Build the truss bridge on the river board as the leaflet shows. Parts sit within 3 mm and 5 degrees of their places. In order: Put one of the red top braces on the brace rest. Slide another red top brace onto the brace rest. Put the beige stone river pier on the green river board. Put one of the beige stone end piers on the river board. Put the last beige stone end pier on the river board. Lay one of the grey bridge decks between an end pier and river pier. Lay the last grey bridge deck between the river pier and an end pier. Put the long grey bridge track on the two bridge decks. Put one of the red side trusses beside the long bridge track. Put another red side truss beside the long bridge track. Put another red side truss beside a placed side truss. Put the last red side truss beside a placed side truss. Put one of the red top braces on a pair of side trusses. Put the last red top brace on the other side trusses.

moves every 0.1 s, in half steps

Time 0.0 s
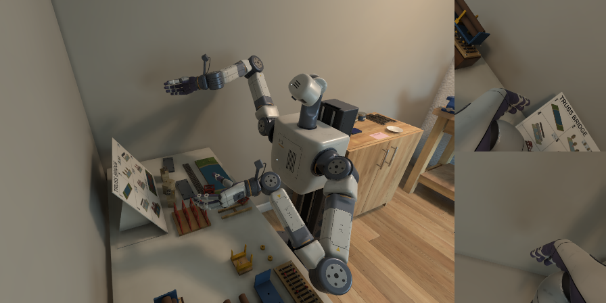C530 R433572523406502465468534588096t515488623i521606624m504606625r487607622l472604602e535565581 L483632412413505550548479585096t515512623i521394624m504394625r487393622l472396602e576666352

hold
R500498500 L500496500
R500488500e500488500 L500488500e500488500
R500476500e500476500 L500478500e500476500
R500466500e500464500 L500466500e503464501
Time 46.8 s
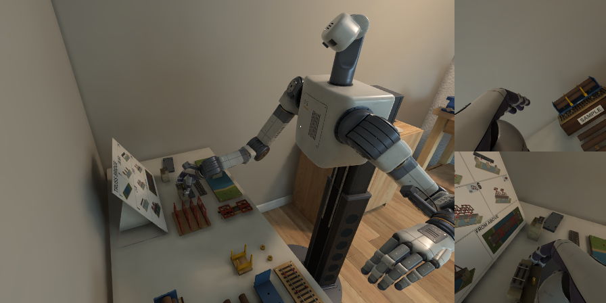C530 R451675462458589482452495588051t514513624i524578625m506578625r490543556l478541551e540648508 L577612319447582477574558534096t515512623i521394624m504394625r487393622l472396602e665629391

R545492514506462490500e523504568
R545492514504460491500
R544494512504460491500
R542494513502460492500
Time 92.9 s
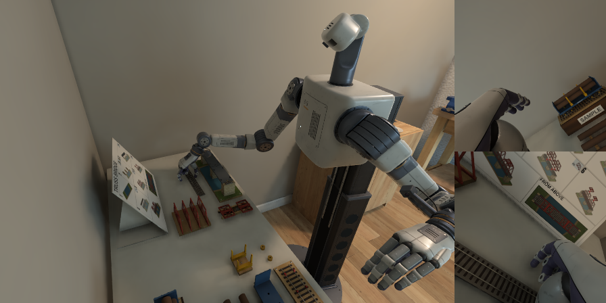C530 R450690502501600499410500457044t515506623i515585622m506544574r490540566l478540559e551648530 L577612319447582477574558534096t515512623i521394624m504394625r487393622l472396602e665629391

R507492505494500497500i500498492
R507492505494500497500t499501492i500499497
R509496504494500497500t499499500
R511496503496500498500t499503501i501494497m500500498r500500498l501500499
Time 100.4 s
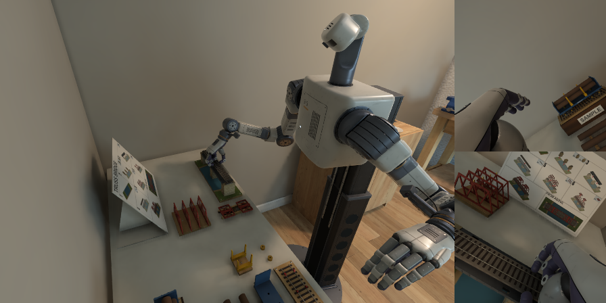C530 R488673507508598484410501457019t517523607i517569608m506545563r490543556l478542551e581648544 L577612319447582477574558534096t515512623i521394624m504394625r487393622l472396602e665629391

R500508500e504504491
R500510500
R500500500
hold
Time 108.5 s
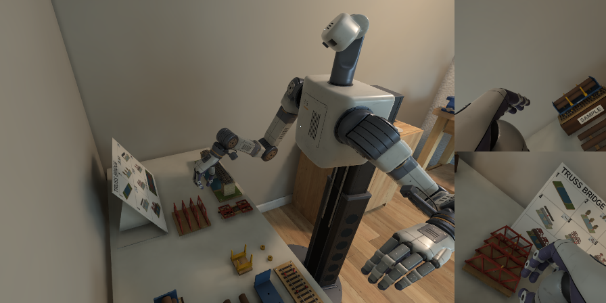C530 R477660447497600497409496459011t515533623i524559625m506560625r490540566l479539559e549652513 L577612319447582477575558534096t515512623i521394624m504394625r487393622l472396602e665629391

R487522436506500494500t501506498i499497499m500497499r500500499l500500499e436472488
R493522463502500496500t500496501i501503501m500502501r500500501l500500501e464482498
R496518481t500506499i500498500m500497499r500500499l500500499e483490503
Rt499497502i500502501m500501501r500500501l500500501e495496503
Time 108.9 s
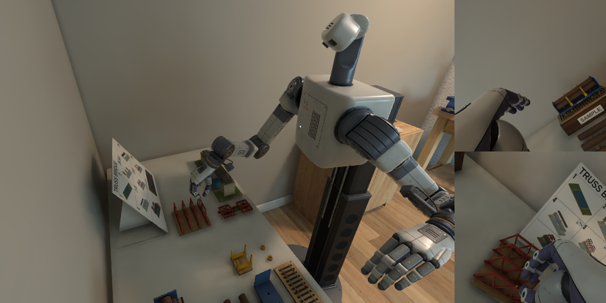C530 R475664438500600500409500459008t516536623i523559625m506559624r490540565l479539559e540647512 L577612319447582477575558534096t515512623i521394624m504394625r487393622l472396602e665629391

Rt499497502i500502501m500502501
hold
hold
hold
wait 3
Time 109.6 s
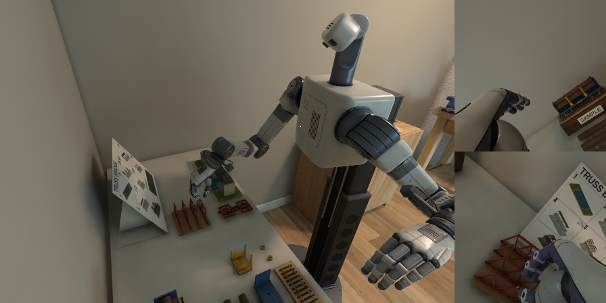C530 R475664438500600500409500459013t515533625i523561626m506561625r490540566l478539559e540647512 L577612319447582477574558534096t515512623i521394624m504394625r487393622l472396602e665629391

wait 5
R502508499
R500518500
R500532500
R500538500
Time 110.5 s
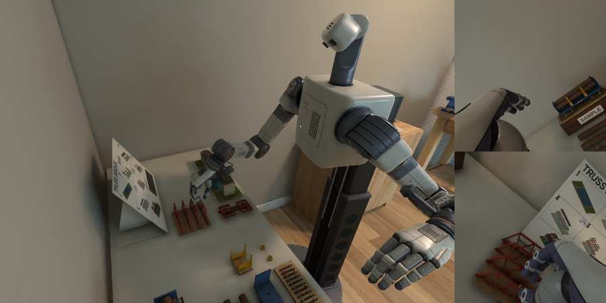C530 R475668438500600500409500459013t515533625i523561626m506561625r490540566l478539559e541648512 L577612319447582477574558534096t515512623i521394624m504394625r487393622l472396602e665629391

R500534500
R500524500
hold
hold
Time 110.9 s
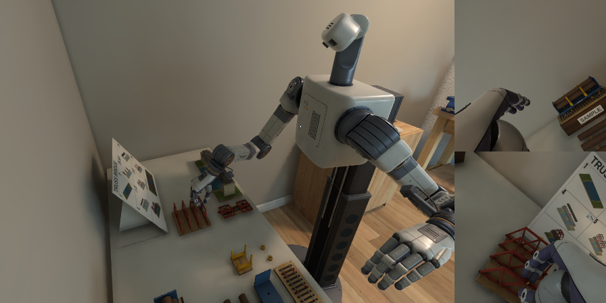C530 R475673438500600500409500459013t515533625i523561626m506561625r490540566l478539559e543649513 L577612319447582477574558534096t515512623i521394624m504394625r487393622l472396602e665629391

hold
R500500500
hold
Rt501505499i499497499m499497499
hold
Ri499497499
Rt500504500i499497499m499497499
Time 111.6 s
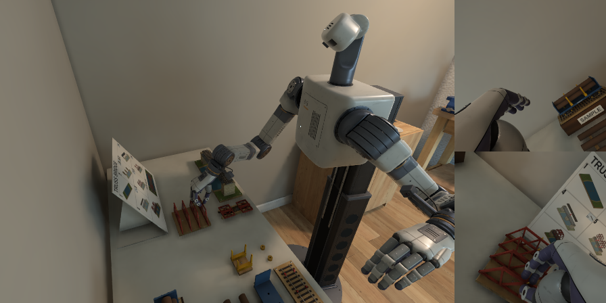C530 R475673438500600500409500459005t515537624i522558625m505558624r490540566l478539559e543649513 L577612319447582477574558534096t515512623i521394624m504394625r487393622l472396602e665629391

Rt500504500i499497499m499497499
Rt501504499i499497499
Rt501506498i499497499m500497498
Rt501507498
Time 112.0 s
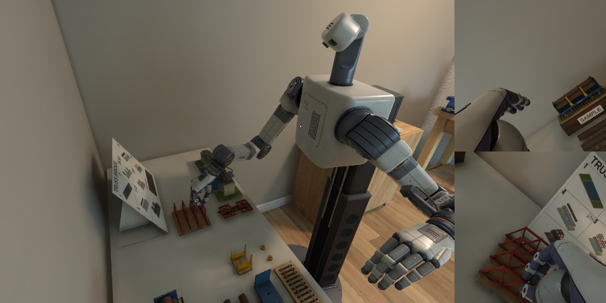C530 R475673438500600500409500459001t516540624i521556624m505556623r490540566l478539559e543649513 L577612319447582477574558534096t515512623i521394624m504394625r487393622l472396602e665629391

Rt500507498i499497499
hold
Ri500497499
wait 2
R500494500
R500490500
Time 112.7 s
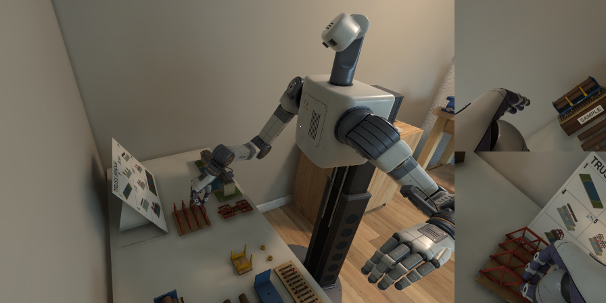C530 R475673438500600500409500459001t515541624i521556624m505556623r490540566l478539559e543649513 L577612319447582477574558534096t515512623i521394624m504394625r487393622l472396602e665629391

R499486498
R500482500
R502474508499500503500
R507468521496500509500
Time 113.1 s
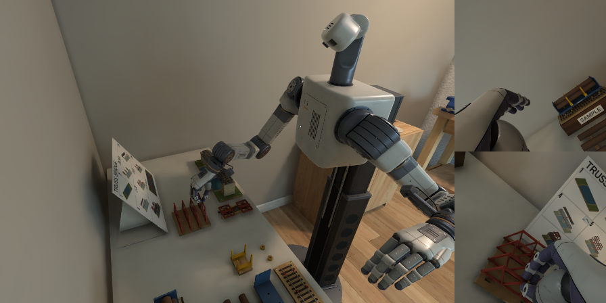C530 R475669438499600500409499459000t515541624i521556624m505556623r490540566l478539559e542648513 L577612319447582477574558534096t515512623i521394624m504394625r487393622l472396602e665629391

R515466538492500518500
R520464555490500527500
R524466567487500533500
R527468575486500536500
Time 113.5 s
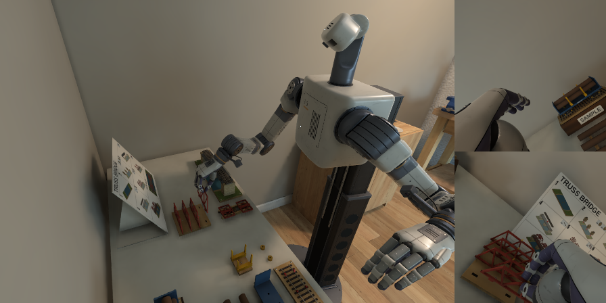C530 R478662448482598493411481459000t515541624i521556624m505556623r490540566l478539559e551650526 L577612319447582477574558534096t515512623i521394624m504394625r487393622l472396602e665629391

R530468584487500530500
R533466594491500521500e566468615
R531466598498498501500
R525468596506498483500
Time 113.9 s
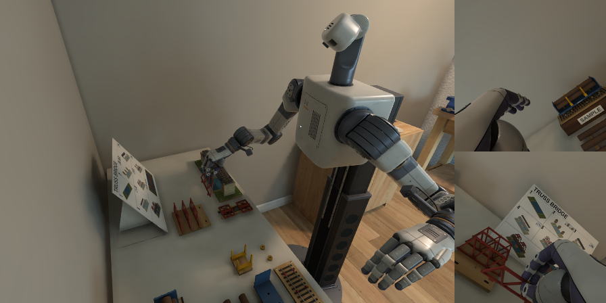C530 R484655465468594487415466461000t515541624i521556624m505556623r490540566l478539559e563644548 L578612319447582477574558534096t515512623i521394624m504394625r487393622l472396602e665629391

R520472588513500470500
R517478578515500466500
R515488567513500467500
R514496561512500472500
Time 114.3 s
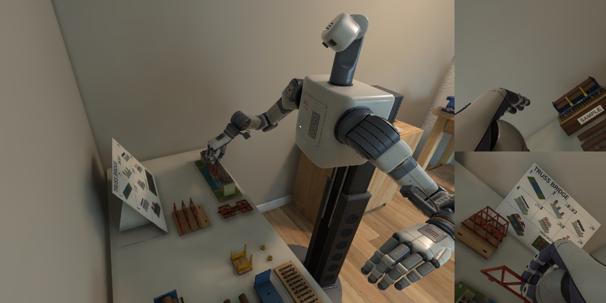C530 R488650482489599495410488458000t515541624i521556624m505556623r490540566l478539559e559632561 L577612319447582477574558534096t515512623i521394624m504394625r487393622l472396602e665629391

R511506544508500482500
R506512527505500488500
R503512510
hold
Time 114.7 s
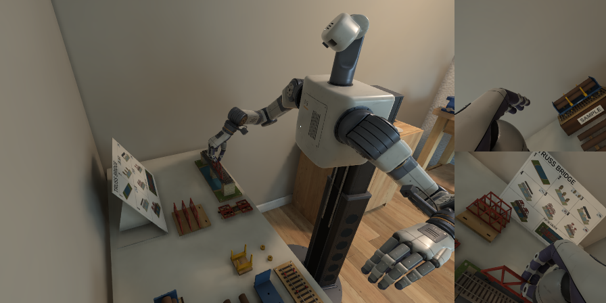C530 R490652489498600499409498458000t515541624i521556624m505556623r490540566l478539559e559628565 L578612320447582477574558534096t515512623i521394624m504394625r487393622l472396602e665629391

hold
hold
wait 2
R498504501498498497500
R498506501496496493500
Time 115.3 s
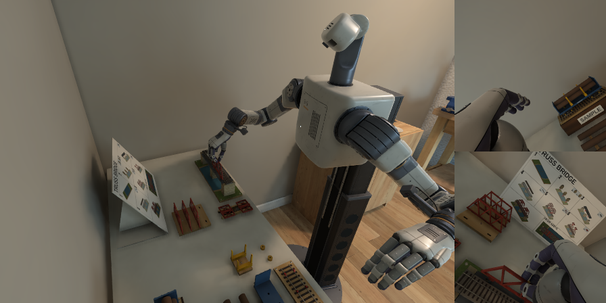C530 R490652488499600498409499458000t515541624i521556624m505556623r490540566l478539559e559628565 L577612319447582477574558534096t515512623i521394624m504394625r487393622l472396602e665629391

R498508501497496495500
R498510501
R500510500
R500508500
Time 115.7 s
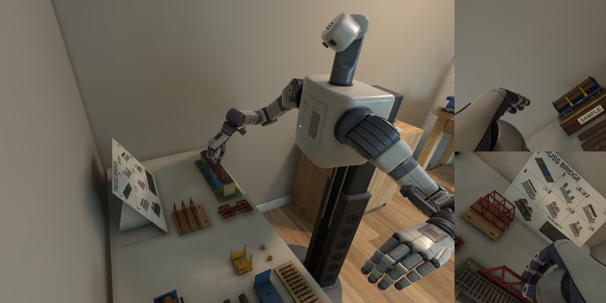C530 R490654489502600497410500456000t515541624i521556624m505556623r490540566l478539559e559628565 L577612319447582477574558534096t515512623i521394624m504394625r487393622l472396602e665629391

R500506500
R500506500
R500508500
R500510500
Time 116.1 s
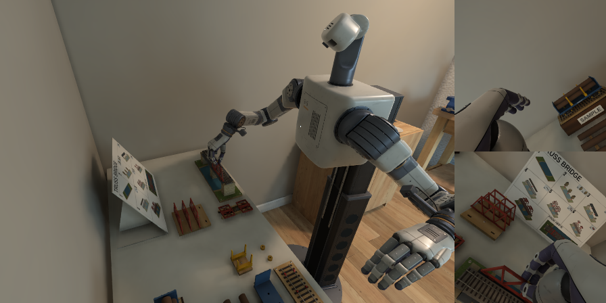C530 R490656489502600497410500456000t515541624i521556624m505556623r490540566l478539559e560628565 L577612319447582477574558534096t515512623i521394624m504394625r487393622l472396602e665629391

R500510500
hold
hold
hold
Rt500504499i500498499m500498499
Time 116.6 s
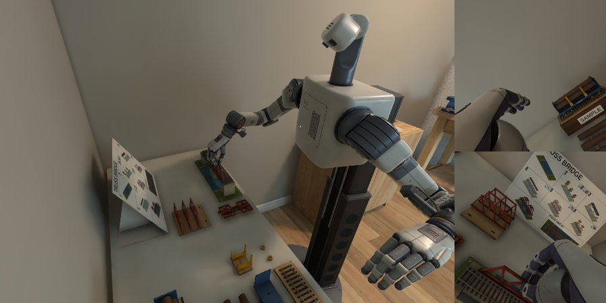C530 R490657489502600497410500456000t515541624i521556624m505556623r490540566l478539559e560629565 L577612319447582477574558534096t515512623i521394624m504394625r487393622l472396602e665629391

Rt500501500i500499500m500499500
Rt500498500i500502500m500502500
Rt500497500i500503500m500503500
R500490500
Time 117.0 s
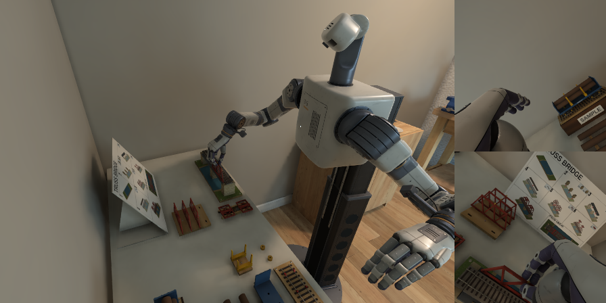C530 R490657489502600497410500456005t515538624i521558624m505558623r490540566l478539559e560629565 L577612319447582477574558534096t515512623i521394624m504394625r487393622l472396602e665629391

R499478498t500497500m500501500
R496468489499500505500t500496500i501500501m501500501
R490468474497500511500i502501501m501501501
R483480454493500520500t500497500m501502501
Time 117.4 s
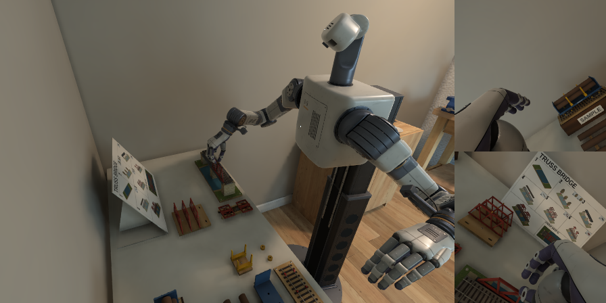C530 R489651485497600496410495456010t515534624i523559625m506559624r490540566l478539559e558629564 L578612320447582477574558534096t515512623i521394624m504394625r487393622l472396602e665629391

R476494438488502528500m501502501
R474504427488502535500
R471510422489502536500i500501500
R467516410490502531500
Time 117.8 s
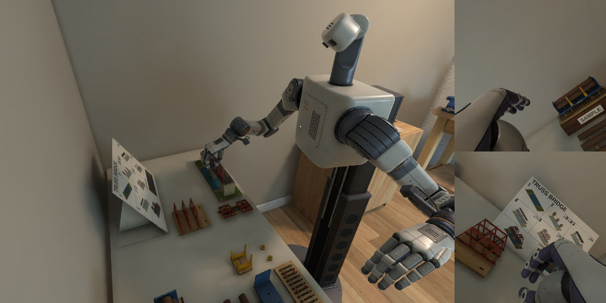C530 R482652470474596488414471459012t515533624i523560625m506561625r490540566l478539559e559639553 L578612320447582477574558534096t515512623i521394624m504394625r487393622l472396602e665629391

R462520402492502523500
R457522396500502504500
R453522398507502484500
R455522409511502471500
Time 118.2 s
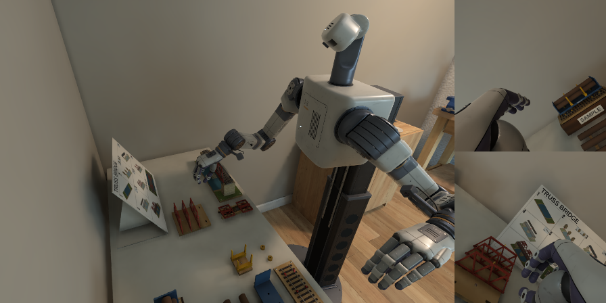C530 R474656450475596489413473460013t515533624i523561625m506561625r490540566l478539559e552648532 L578612319447582477575558534096t515512623i521394624m504394625r487393622l472396602e665629391

R459524417515500466500
R464526426515500466500
R472528435511500471500e432472426
R481528455507502480500e449474460
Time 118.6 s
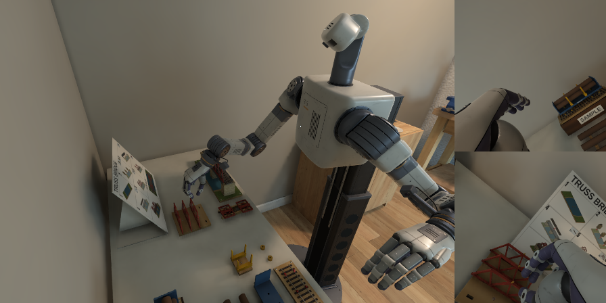C530 R468662436497600498409497458013t515533624i523561625m506561625r490540566l478539559e536645512 L577612319447582477575558534096t515512623i521394624m504394625r487393622l472396602e665629391

R489524476506502490500e469480486
R495514491502500496500
R499504498
hold
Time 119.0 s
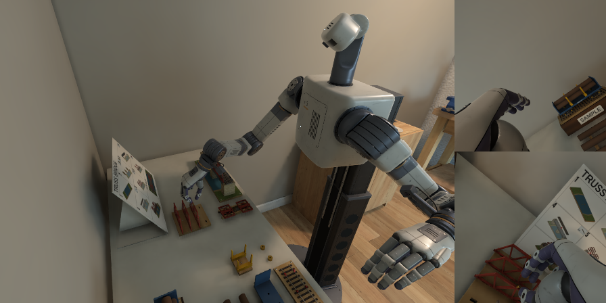C530 R467664434500600500409500459013t515533624i523561625m506561625r490540566l478539559e532642510 L577612320447582477574558534096t515512623i521394624m504394625r487393622l472396602e665629391

hold
hold
R500508500
R500518500
R500532500
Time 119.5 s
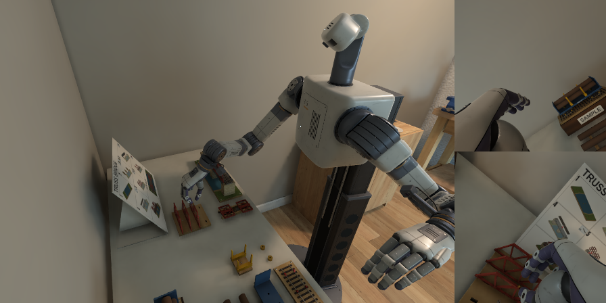C530 R467666434500600500409500459013t515533624i523561625m506561625r490540566l478539559e532643511 L577612319447582477574558534096t515512623i521394624m504394625r487393622l472396602e665629391

R500538500
R500534500
R500524500
R500512500
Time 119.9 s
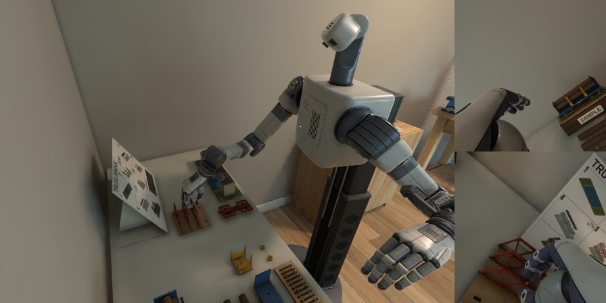C530 R467672434500600500409500459013t515533624i523561625m506561625r490540566l478539559e534644511 L577612319447582477574558534096t515512623i521394624m504394625r487393622l472396602e665629391

R500504500
hold
hold
Rt500502500i499498499m499497498
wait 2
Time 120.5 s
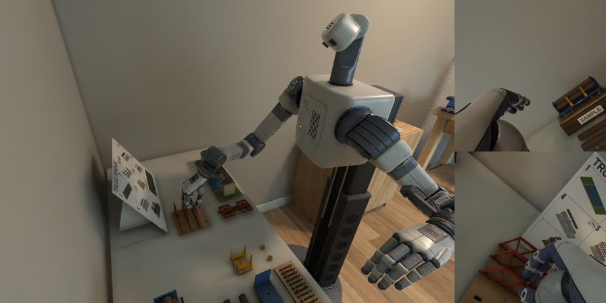C530 R467673434500600500409500459009t515535624i522559624m506558623r490540566l478539559e535644511 L577612319447582477574558534096t515512623i521394624m504394625r487393622l472396602e665629391

Rt500503500i499499500m499498499
Rt500503500i499499500m499498500
Rt500503500i499499500
Rt501504500i500498500m500498500
Rt501504499m500497499
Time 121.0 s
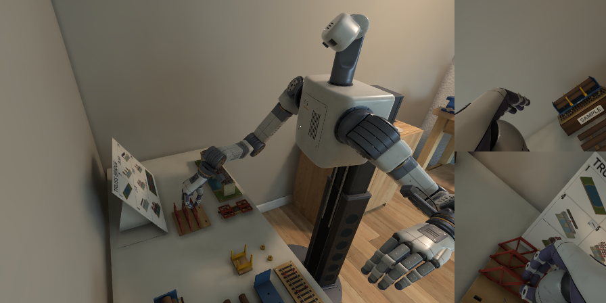C530 R467673434500600500409500459004t515538624i521558624m505556623r490540566l478539559e535644511 L577612319447582477574558534096t515512623i521394624m504394625r487393622l472396602e665629391

Rt501505499i500498500
Rt501506498i500497499
Rt500507498m500497498
Ri499497499
Ri499497499
R500498500
R500492500t501506498
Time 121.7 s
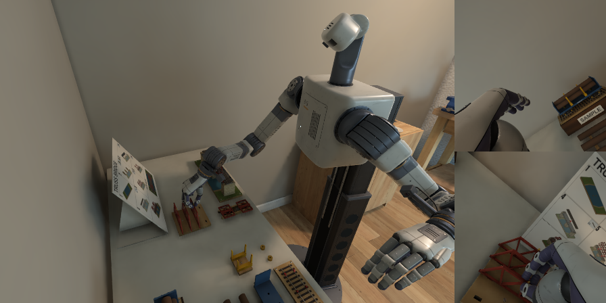C530 R467673434500600500409500459001t515540624i521556624m505556623r490540566l478539559e534644511 L577612319447582477574558534096t515512623i521394624m504394625r487393622l472396602e665629391

R500486500
R500484500
R501478506
R501470518
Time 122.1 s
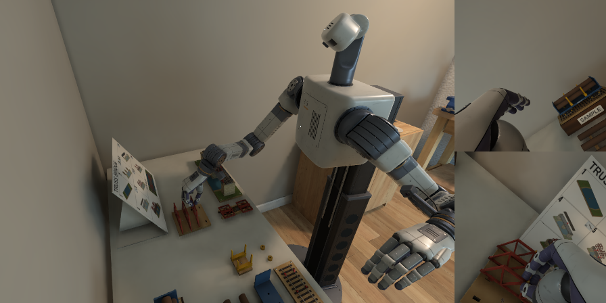C530 R467670434500600500409500459000t516540624i521556624m505555622r490540566l478539559e534644511 L577612319447582477574558534096t515512623i521394624m504394625r487393622l472396602e665629391

R502462540
R506454566
R509452587
R509450601
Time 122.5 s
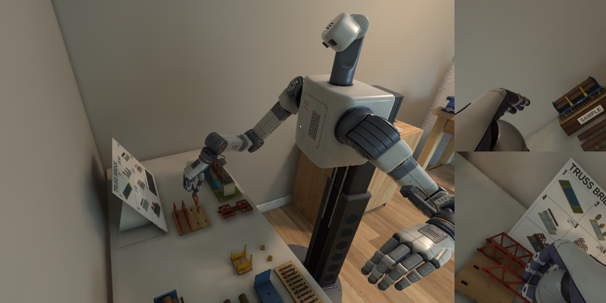C530 R468661446499600500409499459000t516540624i521556624m505555622r490540566l478539559e534642520 L577612319447582477574558534096t515512623i521394624m504394625r487393622l472396602e665629391

R509452608
R509456608
R509456608e519470593
R510456610500500500500e524466594
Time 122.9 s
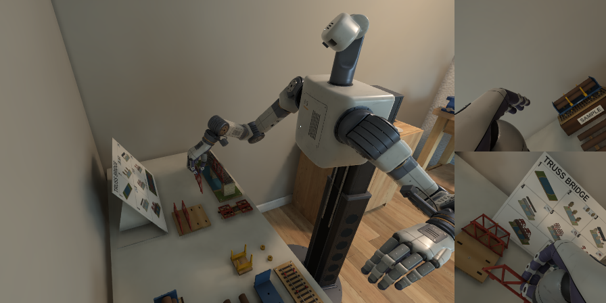C530 R470653465499600500409499459000t516540624i521556624m505555622r490540566l478539559e538638538 L577612319447582477574558534096t515512623i521394624m504394625r487393622l472396602e665629391

R510458610
R509460612
R510460610500498500500
R511462611
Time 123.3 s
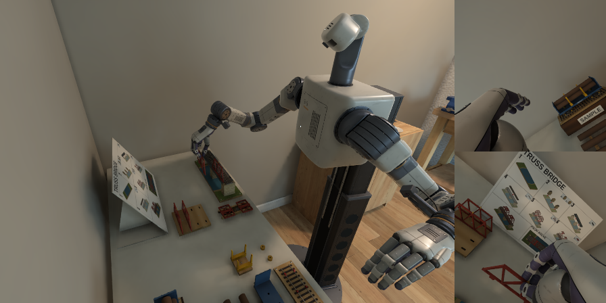C530 R472643490499600500409499458000t516540624i521556624m505555622r490540566l478539559e545630556 L577612319447582477574558534096t515512623i521394624m504394625r487393622l472396602e665629391

R510464614
R510468614
R509476608
R508488595e555466544
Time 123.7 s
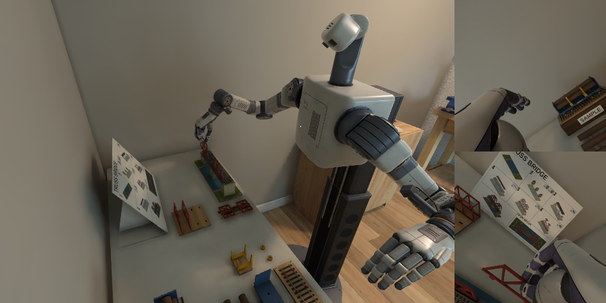C530 R474637513499600500409499458000t516540624i521556624m505555622r490540566l478539559e556619571 L578612320447582477574558534096t515512623i521394624m504394625r487393622l472396602e665629391

R504508571
R503530542500500500500
R501550518
R500568504
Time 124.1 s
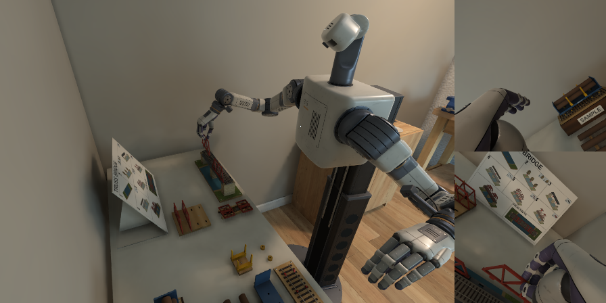C530 R475641523499600499409499458000t516540624i521556624m505555622r490540566l478539559e564619574 L578612319447582477574558534096t515512623i521394624m504394625r487393622l472396602e665629391

R500566500
R500548500
R500526500
R502512499
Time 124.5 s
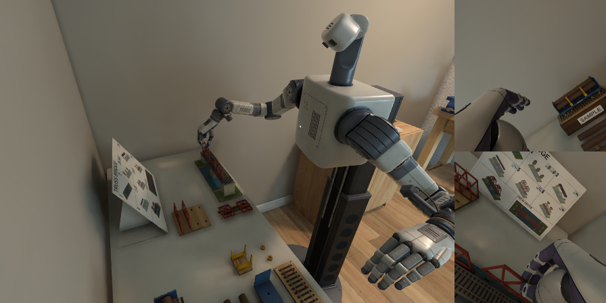C530 R475652523499600500409499458000t516540624i521556624m505555622r490540566l478539559e567622572 L577612319447582477574558534096t515512623i521394624m504394625r487393622l472396602e665629391

hold
R500500500
hold
hold
R500500500499496498500
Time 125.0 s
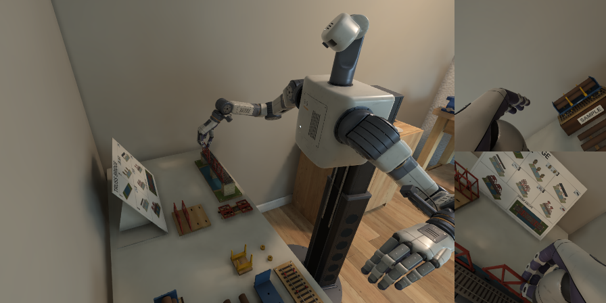C530 R475652523499600500409499458000t516540624i521556624m505555622r490540566l478539559e567622572 L577612319447582477574558534096t515512623i521394624m504394625r487393622l472396602e665629391

R498500501497494495500
R498500501496492493500
R498502501497492495500
R500506500498494497500
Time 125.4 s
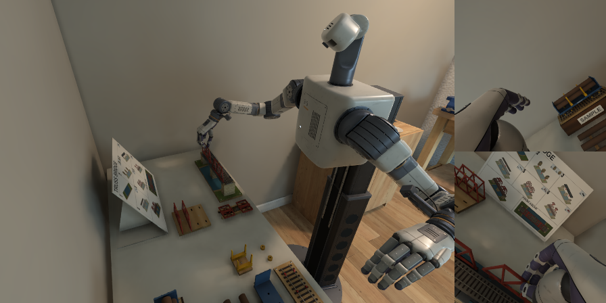C530 R475652523503600498412501453000t516540624i521556624m505555622r490540566l478539559e566621572 L577612319447582477575558534096t515512623i521394624m504394625r487393622l472396602e665629391

R500510500
R500510500
R500510500
R500508500
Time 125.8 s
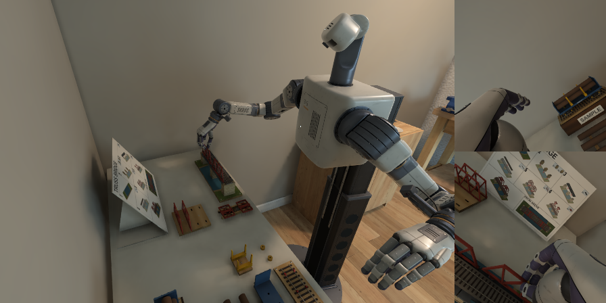C530 R475654523503600497412501452000t516540624i521556624m505555622r490540566l478539559e566622572 L577612319447582477574558534096t515512623i521394624m504394625r487393622l472396602e665629391

R500508500
R500508500
R500510500
R500510500
